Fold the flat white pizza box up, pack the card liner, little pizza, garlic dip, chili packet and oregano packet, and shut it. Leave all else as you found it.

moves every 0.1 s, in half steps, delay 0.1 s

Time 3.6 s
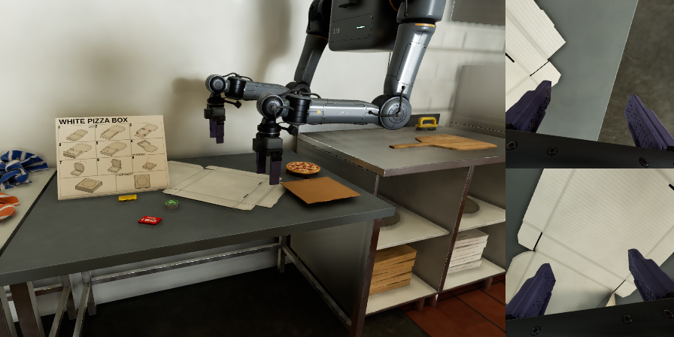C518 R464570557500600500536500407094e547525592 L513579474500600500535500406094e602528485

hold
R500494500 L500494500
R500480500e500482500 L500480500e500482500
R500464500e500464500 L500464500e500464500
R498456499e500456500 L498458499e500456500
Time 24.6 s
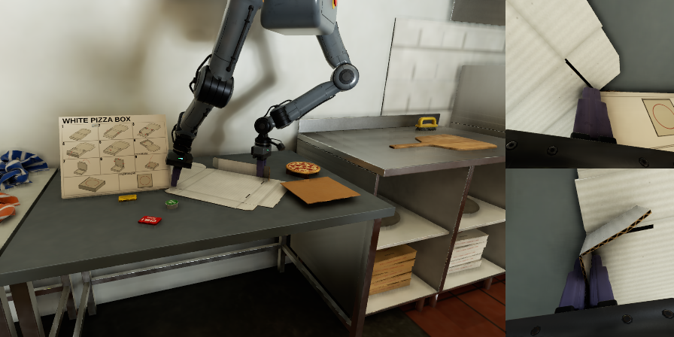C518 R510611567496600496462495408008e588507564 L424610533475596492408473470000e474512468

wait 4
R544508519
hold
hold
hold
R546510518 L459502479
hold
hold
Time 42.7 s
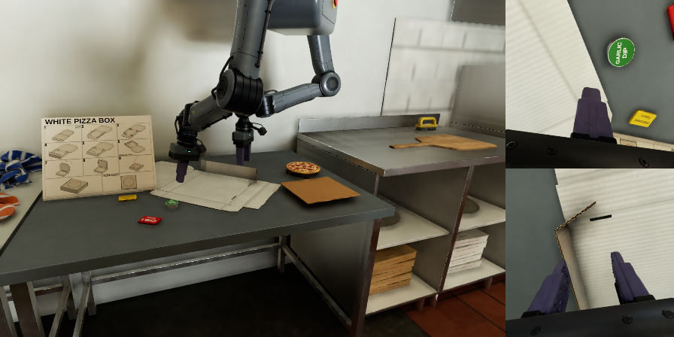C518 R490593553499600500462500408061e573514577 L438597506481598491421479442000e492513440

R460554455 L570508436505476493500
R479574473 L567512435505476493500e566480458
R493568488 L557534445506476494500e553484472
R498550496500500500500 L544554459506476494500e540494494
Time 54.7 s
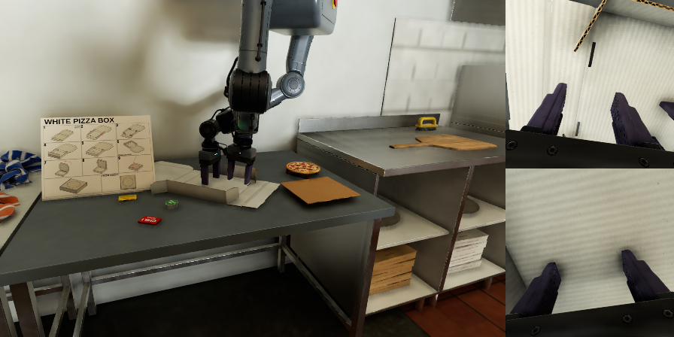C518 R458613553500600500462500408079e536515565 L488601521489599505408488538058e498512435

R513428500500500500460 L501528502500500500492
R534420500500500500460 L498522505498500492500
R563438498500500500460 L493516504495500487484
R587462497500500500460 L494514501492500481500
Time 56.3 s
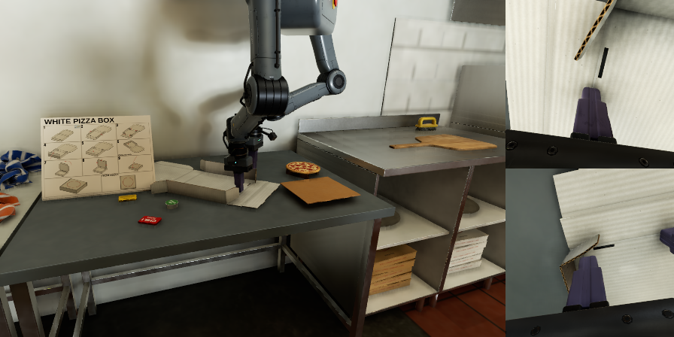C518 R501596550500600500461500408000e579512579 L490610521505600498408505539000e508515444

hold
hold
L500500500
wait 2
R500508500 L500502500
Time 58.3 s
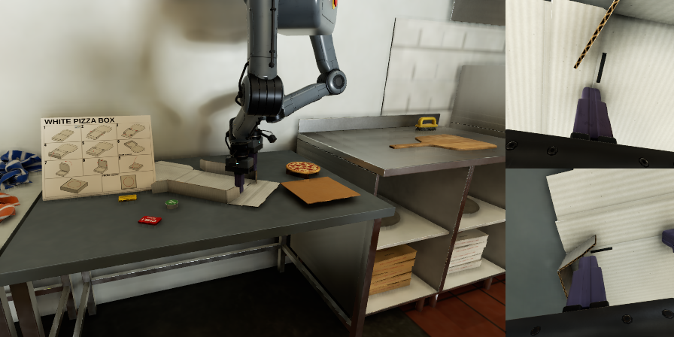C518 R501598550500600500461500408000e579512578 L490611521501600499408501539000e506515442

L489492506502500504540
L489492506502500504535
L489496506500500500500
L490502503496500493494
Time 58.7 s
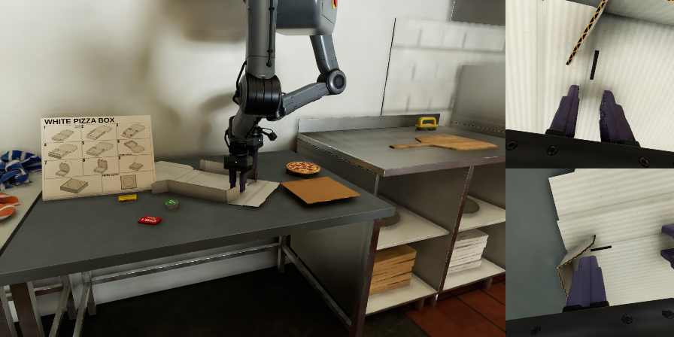C518 R501597550500600500461500408000e580512579 L487609522499600501408499539036e504514442

L500504500494500485500
L512506496492500481460
R500500500 L517504493493500483460
L514502492495500487464
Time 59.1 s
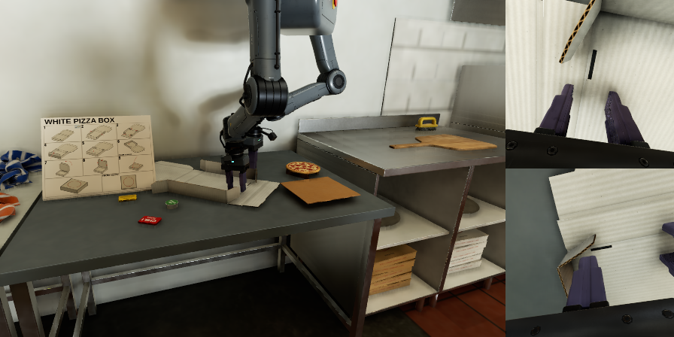C518 R501596550500600500461500408000e579512579 L487610522506600498408507538042e509515447

L509500495497500495500
L505500497499500503500
L502500499503500510500
L498500501506500515500
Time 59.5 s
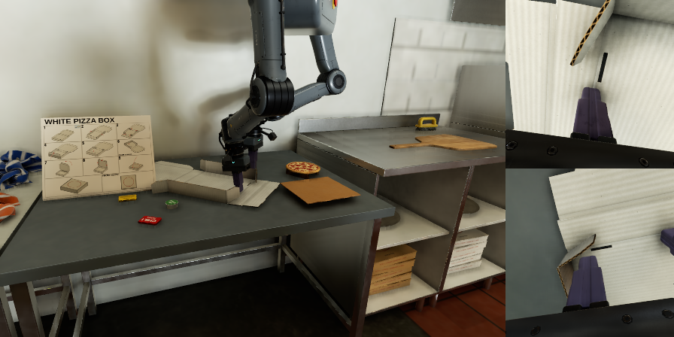C518 R501596550500600500461500408000e579512579 L490610521513599494409514538000e512516449

L498500501506500515500
L498500501507500512500
L500500500
hold
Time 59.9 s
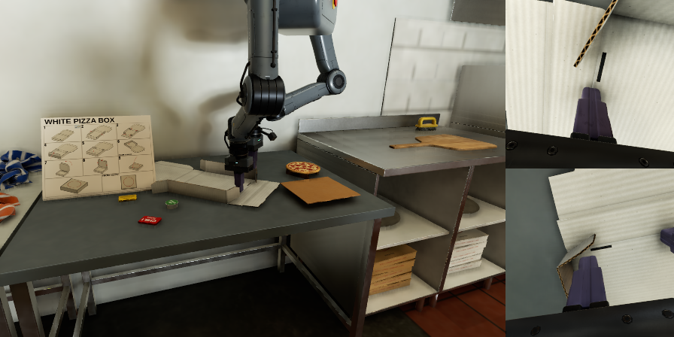C518 R501596550500600500461500408000e579512579 L489610521503600498408504539000e506515442

hold
R500500500
hold
R500504500 L500502500
R500514500 L500506500
R502518499
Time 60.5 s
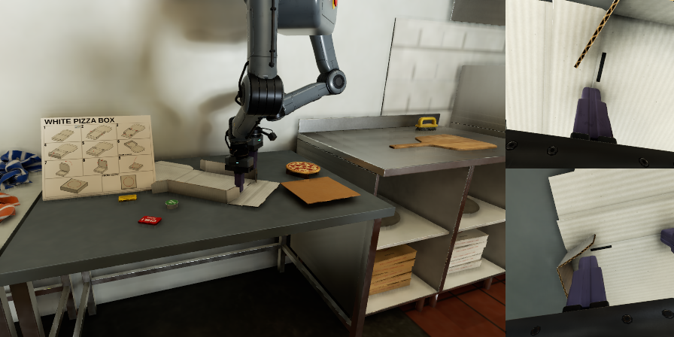C518 R501597550500600500461500408000e579512579 L489610521502600499408502539000e506514442

R502518499 L500502500
R500518500
R501518502
R500512500
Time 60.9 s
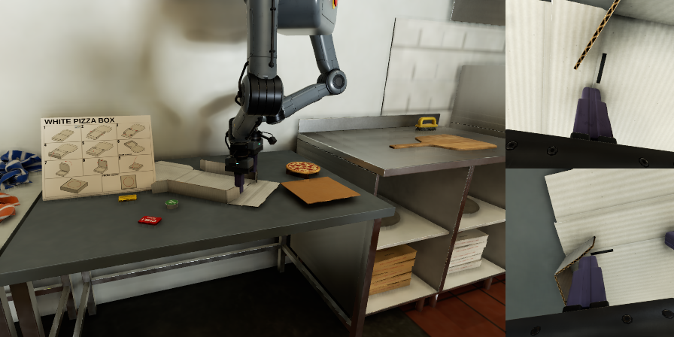C518 R501601550500600500461500408000e579512576 L489611521502600499408502539000e505515442

hold
R500500500
hold
hold
hold
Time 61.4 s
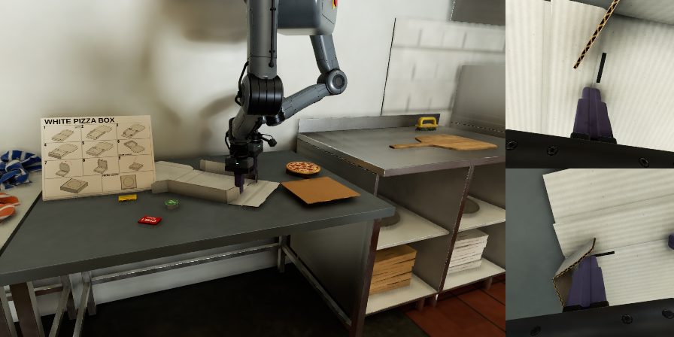C518 R501603550500600500461500408000e579512575 L489611521502600499408502539000e505515442

R500476500 L500484500
R494456501500500500540 L506470499500500500540
R462470502500500500540 L537474489500500500540
R431492503500500500540 L571484476501500502540
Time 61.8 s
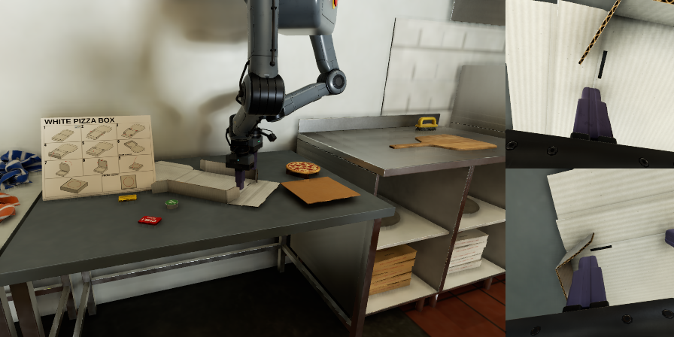C518 R500597551500600500461500408000e579512578 L491607521502600500408502538000e506514441

R415502502500500500540 L584490466499498503540
R416504504500498500540 L583490469500498500540
R416502508500500500540 L585492473500500500536
R417502506500500500540 L584498471
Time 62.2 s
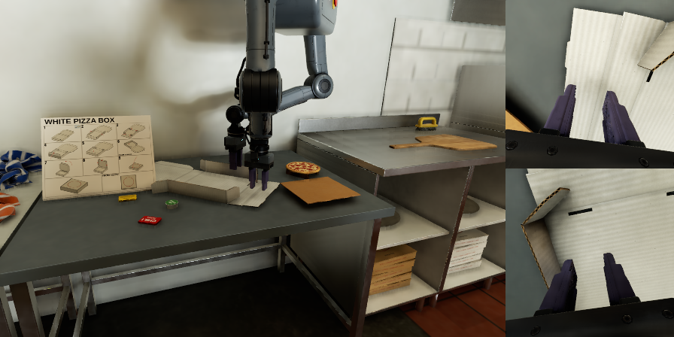C518 R482597552500600500462500408043e566516575 L509604514501600500407501538044e505511433

R416502504500500500529 L578512472
R420508504 L567526473
R441534504 L543530484
R465556503 L515528494
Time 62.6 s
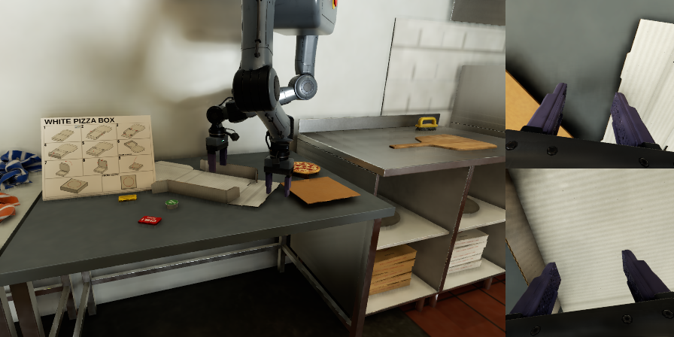C518 R464599553500600500462500408080e549517570 L526608508501600499408501538058e502511431

R485558501 L503522501
R496546500 L500518500501498502500
R500534500 L500514500
R502526499500498500500 L500510500
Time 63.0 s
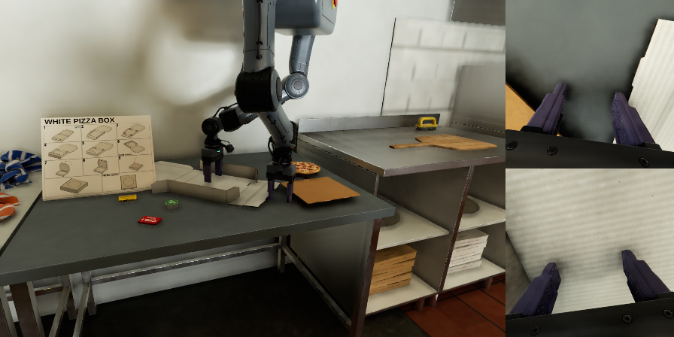C518 R461611553500600500462500408080e540516566 L526613507500600500407500537058e504512433

R501518502
R500500500 L500500500
hold
hold
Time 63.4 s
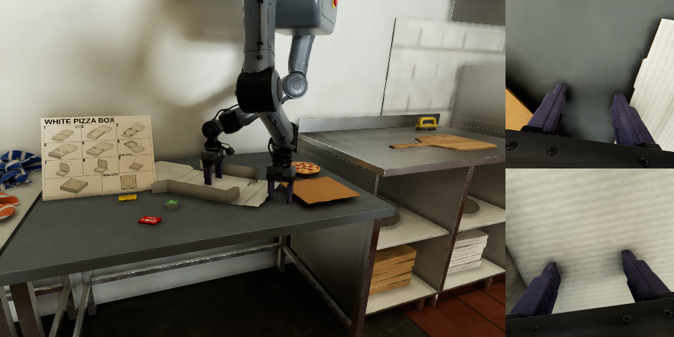C518 R461613553500600500462500407080e539516565 L526613507500600500407500537058e504512434

R500500500
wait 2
R500502500 L496500500
R502504499 L491500500
R503510501 L489500501
R503514501 L490500503
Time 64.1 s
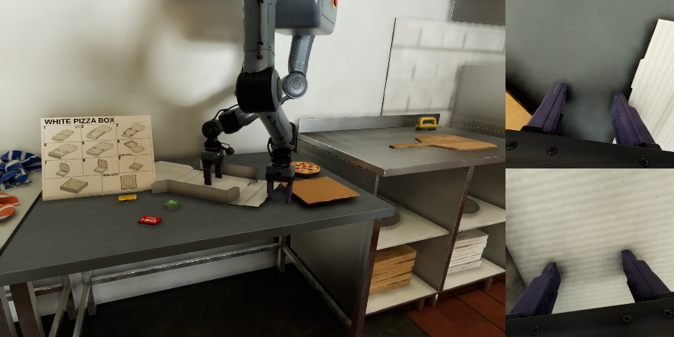C518 R461613553500600500462500407080e539516565 L526613507500600500407500537058e504512434

R504516500 L488500504
L488500504
L487500505
L487498505
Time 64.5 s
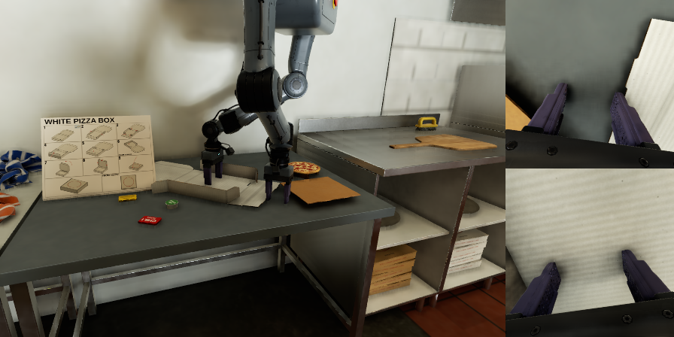C518 R461613553500600500462500407080e539516565 L524613508500600500407500538057e504511433

L487492505
L487484505
L488474507
R506516499500500500500 L486464508
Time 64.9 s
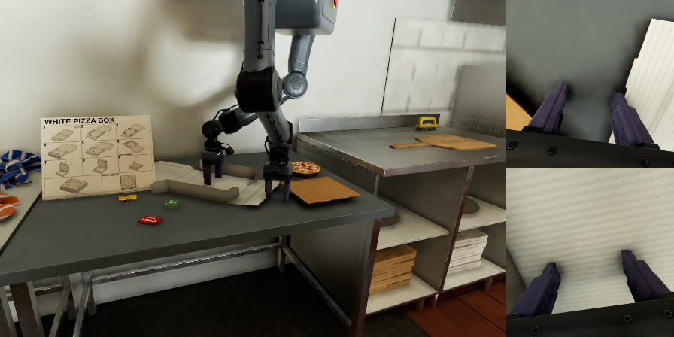C518 R460613553500600500462500407080e539516565 L524612508501600499407501538057e504511433

L481456508
L476450510
L469446514
L461444516
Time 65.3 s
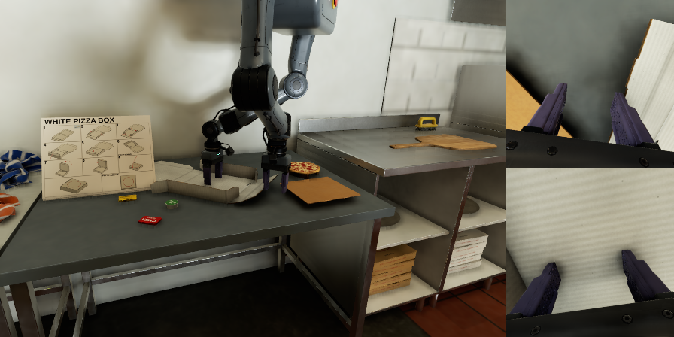C518 R460613553500600500462500407080e539516565 L521602509500600499407501537057e501510430

L454446520
L446452522
L442462522
L440474523
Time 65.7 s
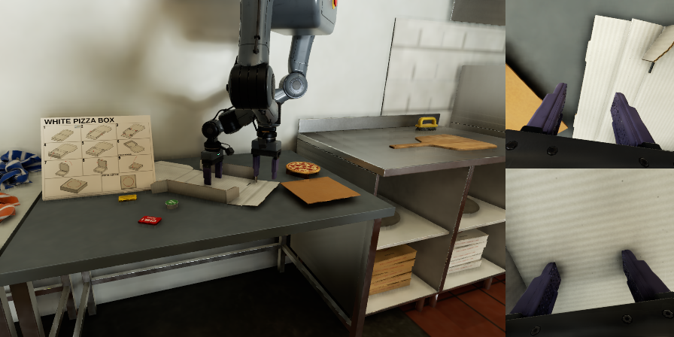C518 R460613553500600500462500407080e539516565 L511591513500600500407500537058e500509428

L442490522
L450504520
L455514517
L458520515
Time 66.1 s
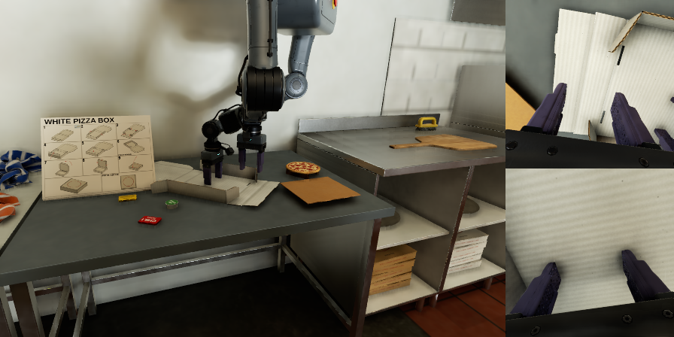C518 R460613553500600500462500407080e539516565 L499588518500600500407500537058e507510431

L462526514502500504500
L470532512505500509500
L480524506503500510500
L493510499
